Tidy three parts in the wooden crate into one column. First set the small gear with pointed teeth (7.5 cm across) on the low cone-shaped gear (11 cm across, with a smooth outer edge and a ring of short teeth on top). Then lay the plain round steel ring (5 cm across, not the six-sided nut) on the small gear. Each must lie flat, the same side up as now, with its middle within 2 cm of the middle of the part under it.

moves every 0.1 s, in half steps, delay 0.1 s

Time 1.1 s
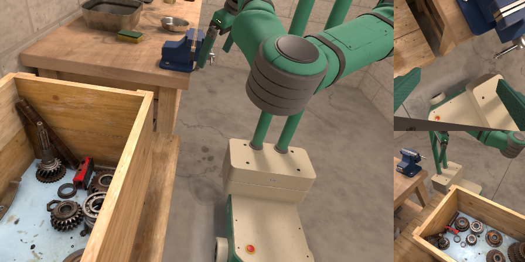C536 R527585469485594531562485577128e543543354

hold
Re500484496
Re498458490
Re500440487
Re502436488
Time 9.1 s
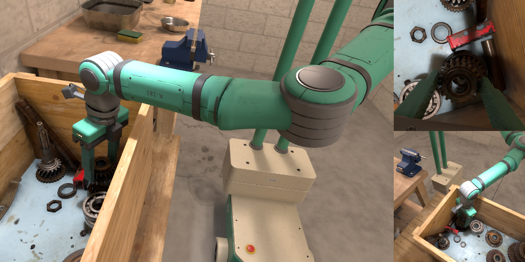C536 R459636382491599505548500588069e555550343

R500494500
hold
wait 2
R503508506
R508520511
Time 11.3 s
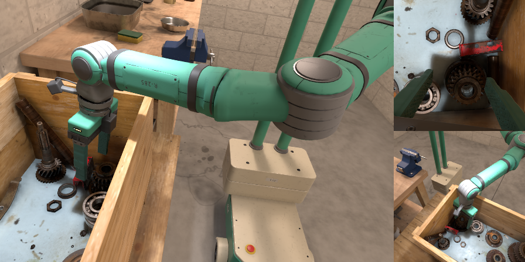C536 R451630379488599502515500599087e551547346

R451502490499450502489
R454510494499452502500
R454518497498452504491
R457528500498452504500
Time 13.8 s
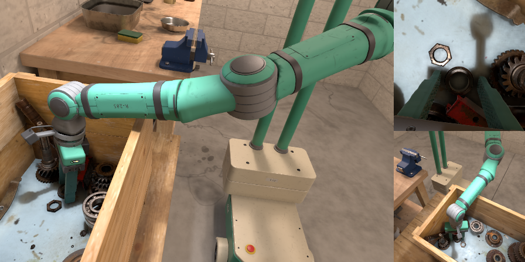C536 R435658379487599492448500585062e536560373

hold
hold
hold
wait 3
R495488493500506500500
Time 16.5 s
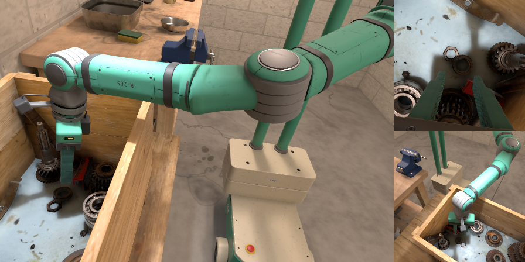C536 R438636375486599494454499589046e541550360

R493506501500452500500
R493508501502452501506
R492508498502450501500
R493508501500450500504
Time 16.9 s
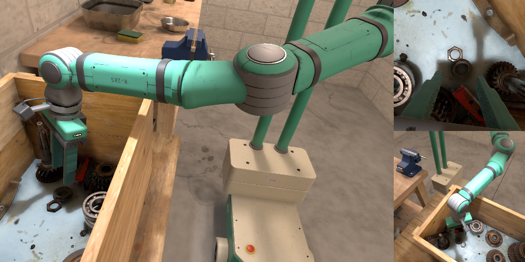C536 R436637375489599491425498566057e537551365

R493510501500452500500
R493510501502452501500
R494512499501452503500
R496512500499454502500
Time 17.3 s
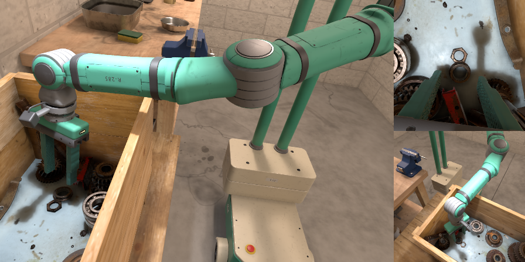C536 R434640376493599488406497534061e534551372

R496510500500460500500
R497508501500470500500
R498506499500484500500
hold
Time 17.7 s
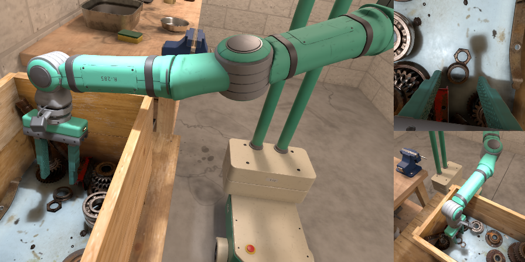C536 R434642376496599487400497507061e531552378

hold
hold
R501520498
R501542498
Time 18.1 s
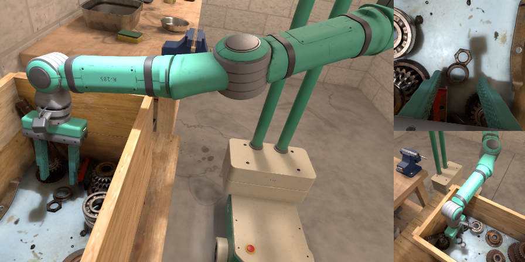C536 R433642376496599487400497507061e531553379

R502552501
R501550498
R500540500
R499530502
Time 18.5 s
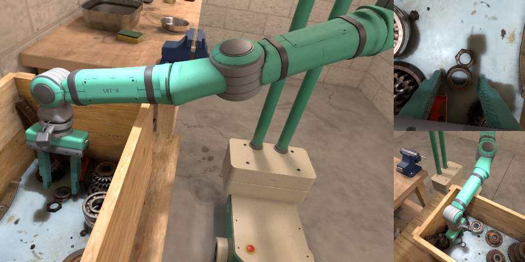C536 R434653375496599487400497507061e530557386

R499520502
R499514502
hold
R500502500
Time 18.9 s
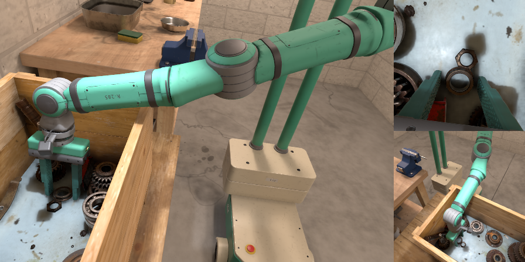C536 R434658376496599487400497507061e529558390

hold
R500500500499498502464
hold
R500500500500500500500
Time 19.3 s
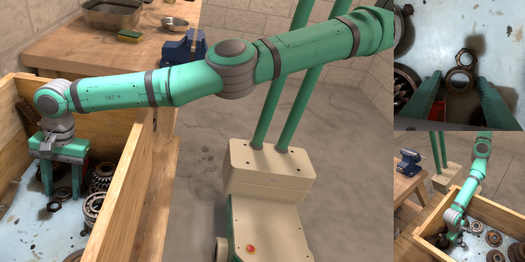C536 R434658376495599486400496506049e530559388

hold
hold
hold
R500484496500506500500
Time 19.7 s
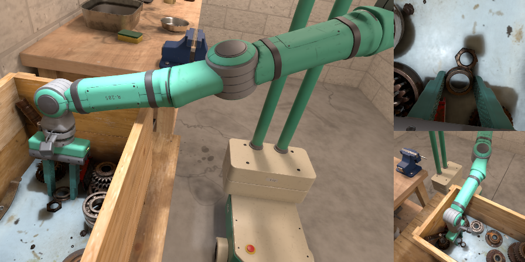C536 R433658376496599486400496506047e529559389

R498466490503512499500
R504444484505522498500
R512432486507534499500
R526428489508544497500
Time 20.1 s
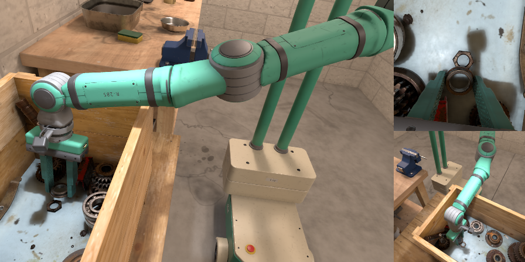C536 R434649374494599489402497519047e533554375

R538430500509548496500
R551440511510548494500
R557450521510550494500
R563460531510550494500e541500442
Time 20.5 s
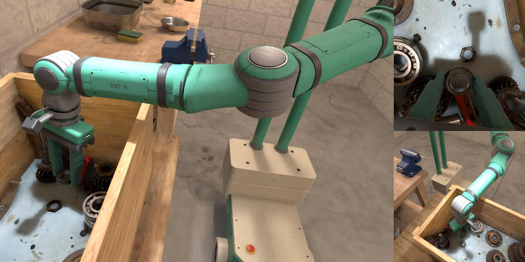C536 R443635374494600497414497552047e543550357

R567468537508546493500
R562482537506538492500
R554494530505528494500
R531500518504516497500
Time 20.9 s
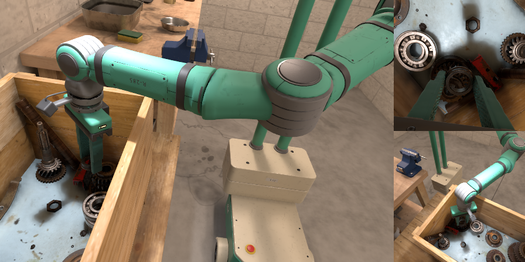C536 R456629382498600503435497576047e550551348

R511500506
R501500503
hold
hold
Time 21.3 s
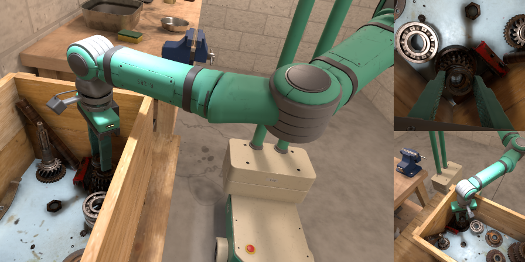C536 R459630383499600504438496578047e551551348

hold
R508512502
R514524503
R512526504
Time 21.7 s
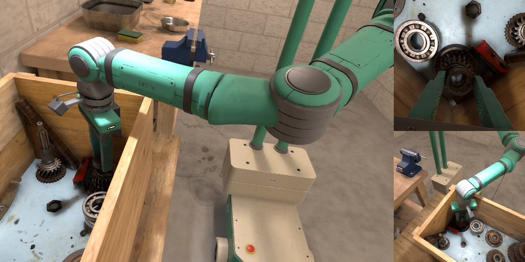C536 R460632384499600504438496578047e552553347

R506520501
R504516500
R503510499500500500515
R500504500
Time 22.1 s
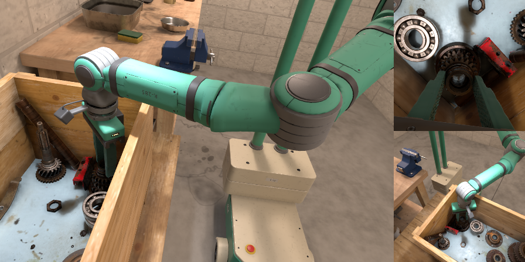C536 R461636384499600504438496578047e552555347

hold
hold
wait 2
R497480496
R495456493500500500503
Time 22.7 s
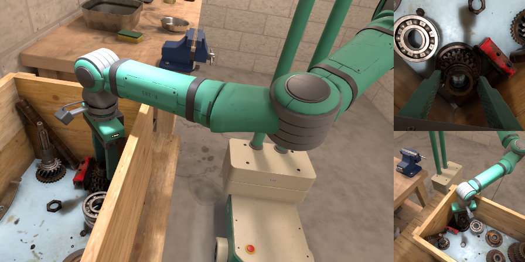C536 R461636384499600504438496578062e552554347

R488434489
R484424487500500500506
R481416484
R480414483501500498506
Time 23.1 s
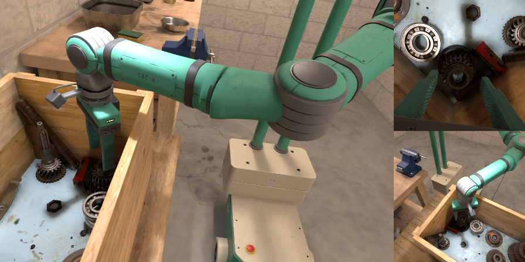C536 R458621381499600504438496578072e550545346

R478416482
R476422481
R481436481
R485450485
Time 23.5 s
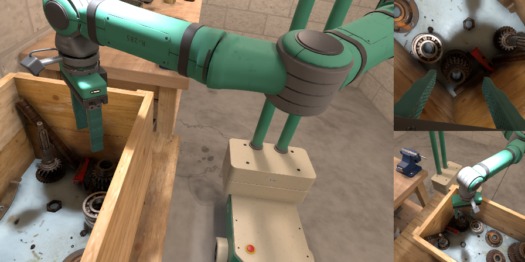C536 R453603377499600504438496578078e547535348

R490474493
R496492498499500502503
hold
hold
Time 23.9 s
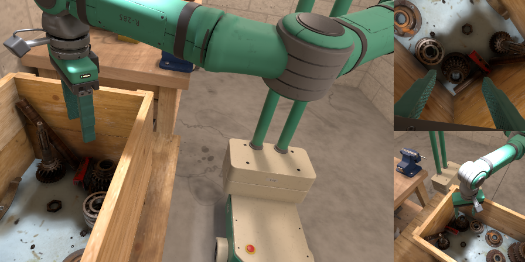C536 R452599376499600504438496579081e546533348

hold
hold
hold
hold
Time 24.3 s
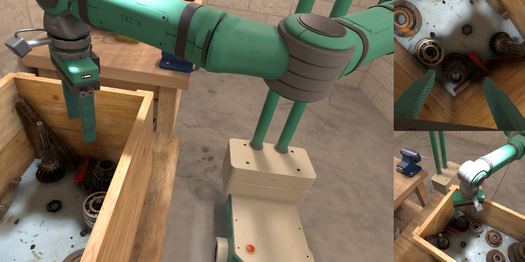C536 R452599376499600504438496578081e546533348

hold
hold
hold
hold
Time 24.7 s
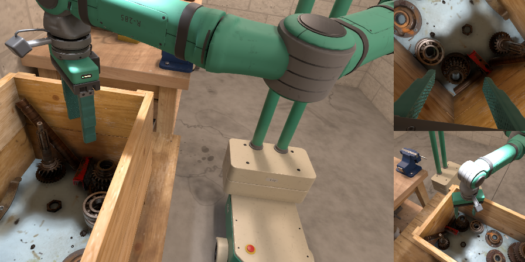C536 R452599376499600504438496578081e546533348

done
